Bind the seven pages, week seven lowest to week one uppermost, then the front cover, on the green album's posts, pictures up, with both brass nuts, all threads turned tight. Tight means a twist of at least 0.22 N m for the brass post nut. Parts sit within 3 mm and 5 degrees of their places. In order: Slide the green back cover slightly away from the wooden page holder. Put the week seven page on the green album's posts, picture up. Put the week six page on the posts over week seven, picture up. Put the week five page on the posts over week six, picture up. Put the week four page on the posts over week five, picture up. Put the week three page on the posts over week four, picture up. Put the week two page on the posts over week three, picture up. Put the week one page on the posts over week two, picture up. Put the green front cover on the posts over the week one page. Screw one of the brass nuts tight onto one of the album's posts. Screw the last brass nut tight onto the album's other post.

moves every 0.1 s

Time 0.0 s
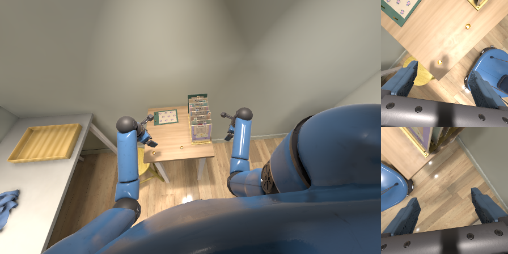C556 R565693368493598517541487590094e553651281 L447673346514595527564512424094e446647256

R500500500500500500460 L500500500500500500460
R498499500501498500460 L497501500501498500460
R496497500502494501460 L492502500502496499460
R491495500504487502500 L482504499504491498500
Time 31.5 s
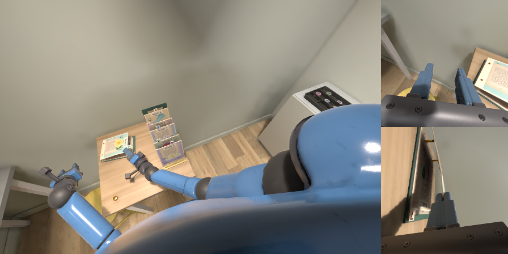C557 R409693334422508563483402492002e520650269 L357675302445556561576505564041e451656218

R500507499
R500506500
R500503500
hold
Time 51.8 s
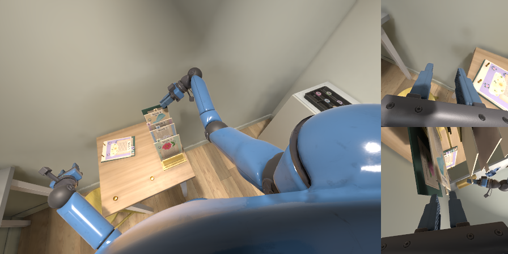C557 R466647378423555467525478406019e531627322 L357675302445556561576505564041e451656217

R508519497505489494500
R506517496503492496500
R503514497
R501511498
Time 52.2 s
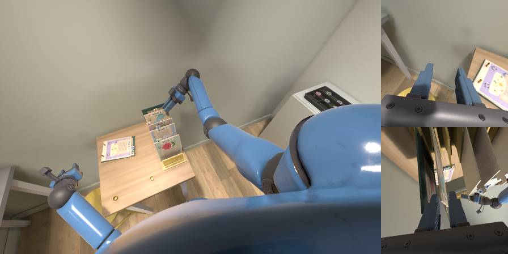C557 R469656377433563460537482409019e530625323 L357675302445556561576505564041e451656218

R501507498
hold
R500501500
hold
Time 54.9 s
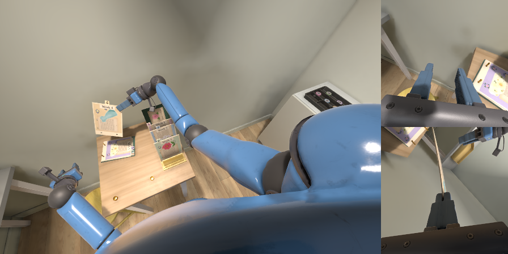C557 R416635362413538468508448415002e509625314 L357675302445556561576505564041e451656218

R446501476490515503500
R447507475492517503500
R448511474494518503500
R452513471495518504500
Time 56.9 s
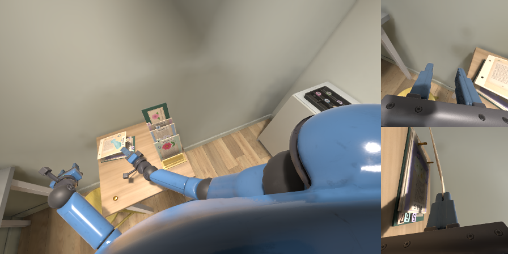C557 R408688333422507562486401493002e521651269 L357675302445556561576505564041e451656218

R501504501
hold
R500500500
hold
hold
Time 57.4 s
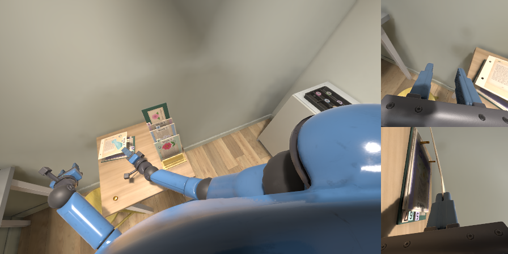C557 R408690334422506562486401493002e520651269 L357675302445556561576505564041e451656218

R501500499500501500500
R502501499
hold
R500501500
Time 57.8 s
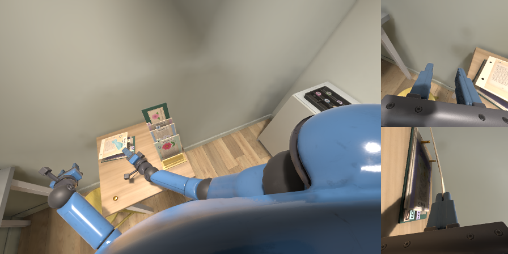C557 R409690333423506563486401493002e521651269 L357675302445556561576505564041e451656218

R500502500
R500503500
R500504500
R500503500
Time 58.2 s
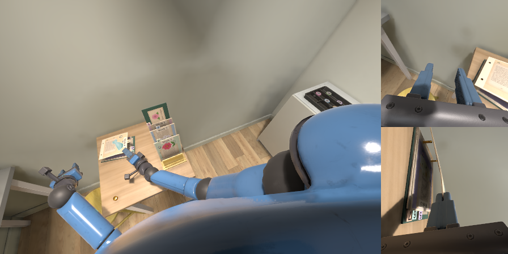C557 R409691333423506563486401493002e520651269 L357675302445556561576505564041e451656218

R501503500
R501503500
R501503500
R500502500
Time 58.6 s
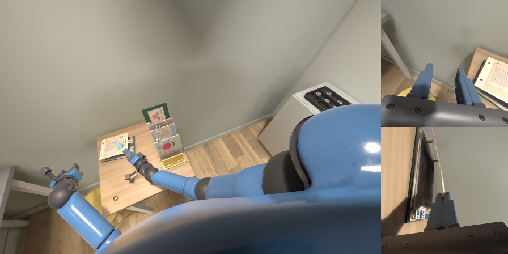C557 R409693333423506563486401493002e519650269 L357675302445556561576505564041e451656218

R500502500
R500503500
R500503500
R500502500
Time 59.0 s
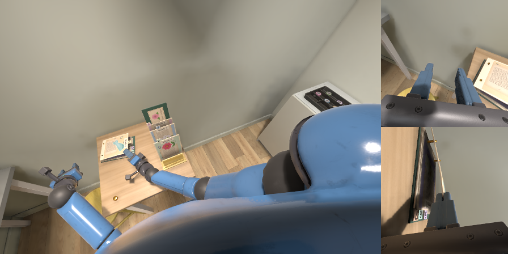C557 R409694333423506563486401493002e518650270 L357675302445556561576505564041e451656218

R500502500
R499502500
hold
hold
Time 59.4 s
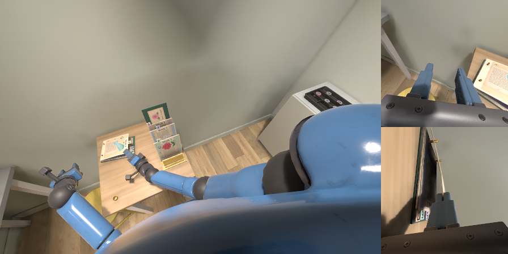C557 R409695333423506563486401493002e517650270 L357675302445556561576505564041e451656218

hold
R501500499500500500518
hold
hold
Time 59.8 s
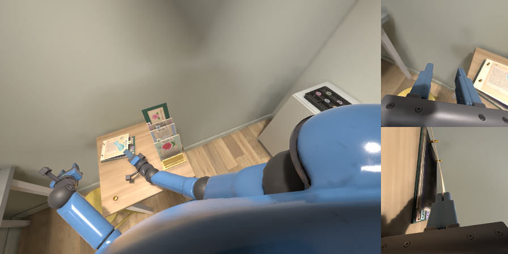C557 R409695333423507563486401493002e517650270 L357675302445556561576505564041e451656218

R500499500
hold
hold
R500500500
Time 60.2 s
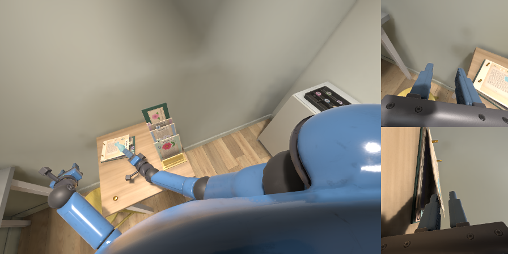C557 R409695333423506563486401493020e518650270 L357675302445556561576505564041e451656218

hold
R500500501
R501501501499501499500
R502502502497502498500
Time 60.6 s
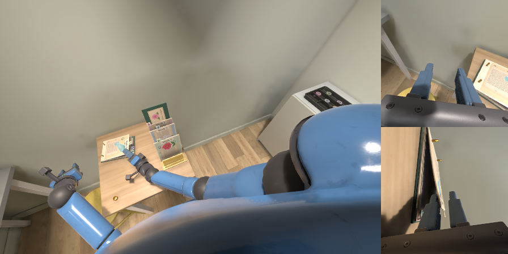C557 R409695334423507563486401493020e518650270 L357675302445556561576505564041e451656218

R503503503495502497500
R503503503494502496500
R503504502493502495500
R502505500491502495500
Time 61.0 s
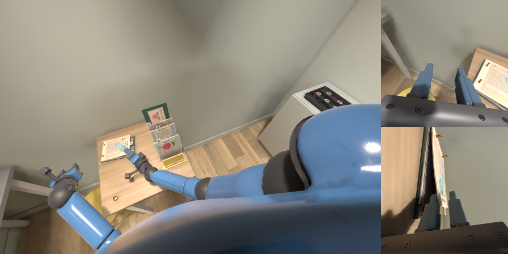C557 R410697335426518565480402503020e520651269 L357675302445556561576505564041e451656218

R501504499491501495500
R500502498491500495500
R501502498491500496500
R503503496492501496500
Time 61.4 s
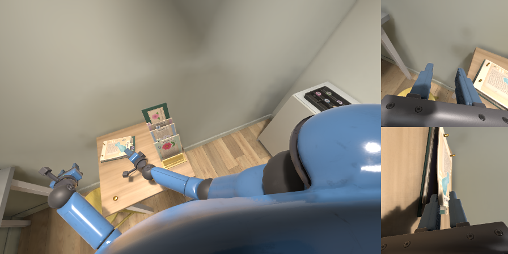C557 R410698334428531562474405517020e522651268 L357675302445556561576505564041e451656218

R506504493494500496500
R508502491495499497500
R509499490496499498500
R510494490
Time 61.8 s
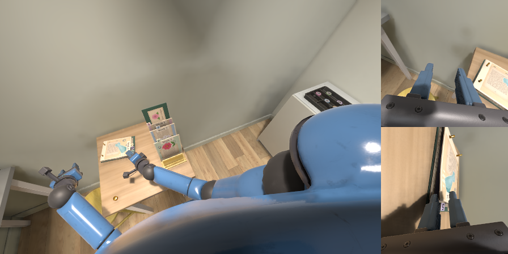C557 R414699330429539559469408525020e526653266 L357675302445556561576505564041e451656218

R511487492
R508479496502499502500
R502469501505499505500
R496458506508498507500
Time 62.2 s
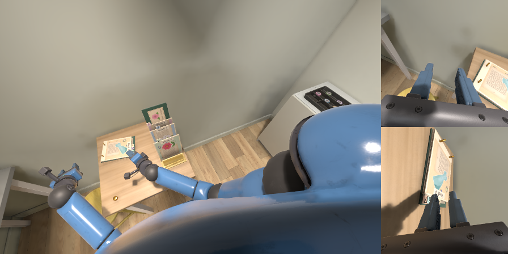C557 R417689328427535559472406521020e532654264 L357674302445556561576505564041e451656218

R491449510511497509500
R488441512515496512500
R485434511518494513500
R485431508520492513500
